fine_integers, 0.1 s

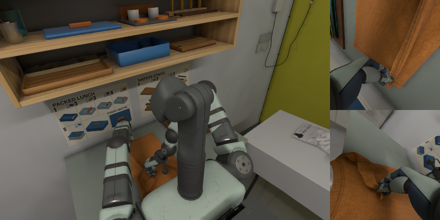R 371 -27 41, -4 -3 -100, 71 71 -5, 0, tips 13 33 106, 18 45 106, 4 43 107, -11 38 103. L 672 12 33, 42 52 -75, -8 84 54, 0, tips 14 -32 106, 21 -44 106, 5 -43 108, -10 -38 102. Base. Camera -167 189 800, 72 -42 -55, -53 -84 -6
37128,-2659,4137,-11924,-28819,717,0,1314,3272,10599,1847,4499,10630,376,4321,10720,-1063,3832,10255,67208,1208,3344,612,25854,7792,0,1413,-3165,10621,2088,-4422,10617,497,-4335,10776,-1042,-3801,10213,0,0,0

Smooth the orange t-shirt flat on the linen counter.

37151,-2971,3779,-12017,-28779,784,0,1482,5618,9852,1689,3473,10269,408,3512,10324,-1057,3880,10244,67199,1214,3343,613,25855,7791,0,1462,-5667,9844,1672,-3227,10118,433,-3337,10269,-1035,-3762,10253,1,-15,0
